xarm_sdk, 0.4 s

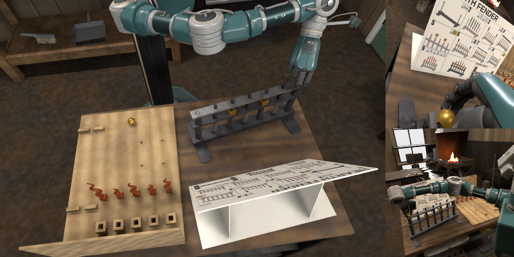R 633 60 193, 0 0 -100, 45 -89 0, 21, tips 13 27 124, 24 63 126, 6 63 125, -10 42 56, -22 41 51. Base. Camera 799 -569 823, -39 36 -85, 72 70 -4
arm.set_servo_cartesian([633.2, 60.3, 192.6, 179.9, -0.1, 26.9])
arm.set_gripper_position(186)
arm.move_thumb(13.3, 27.0, 124.2)
arm.move_index(23.7, 63.1, 125.6)
arm.move_middle(6.5, 62.8, 125.2)
arm.move_ring(-9.8, 42.1, 56.4)
arm.move_little(-21.8, 41.5, 50.7)
base.move(0.0, 0.0, 0.0)

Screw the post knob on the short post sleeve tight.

arm.set_servo_cartesian([633.4, 60.8, 193.3, 179.9, -0.2, 29.4])
arm.set_gripper_position(69)
arm.move_thumb(13.9, 26.9, 124.3)
arm.move_index(23.7, 63.3, 125.7)
arm.move_ring(-9.4, 42.6, 55.9)
arm.move_little(-21.5, 41.5, 50.6)
base.move(0.1, 0.0, 0.0)
